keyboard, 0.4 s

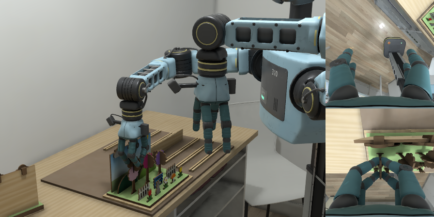R -91 548 1237, 0 100 -1, 52 1 85, 0, tips 19 -5 131, 19 8 131, -19 8 131, -19 -6 130. L 99 341 900, 0 100 0, -12 0 99, 112, tips 19 66 131, 19 -66 131, -19 -66 131, -19 66 131. Base. Camera 676, 0 30 95, 100 1 0

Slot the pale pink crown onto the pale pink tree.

R> a2 f7 i1 q1 l1
